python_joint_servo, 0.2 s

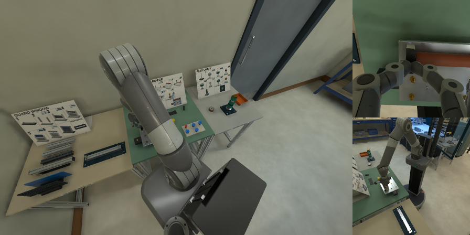R joints 3 35 -5 115 -4 36 93, 542 -61 109, 0 0 -100, -41 -91 0, 0, tips 0 -12 176, 30 110 169, 0 8 177, -30 111 168. Torso joints 873. Base. Head -45 53. Camera -10 104 884, 42 -43 -80, -71 -70 0
arm.servo_j([0.048, 0.610, -0.089, 2.000, -0.070, 0.624, 1.631])
arm.gripper.move(0.000)
arm.move_thumb(0.000, -0.012, 0.176)
arm.move_index(0.030, 0.110, 0.169)
arm.move_middle(0.000, 0.008, 0.177)
arm.move_ring(-0.030, 0.111, 0.168)
torso.move(0.873)
base.move(0.000, 0.000, 0.000)
head.move(-0.792, 0.925)

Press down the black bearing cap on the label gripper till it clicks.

arm.servo_j([0.051, 0.636, -0.084, 1.991, -0.060, 0.607, 1.632])
arm.move_thumb(0.000, -0.001, 0.171)
arm.move_index(0.030, 0.117, 0.164)
arm.move_middle(0.000, -0.008, 0.170)
arm.move_ring(-0.030, 0.110, 0.169)
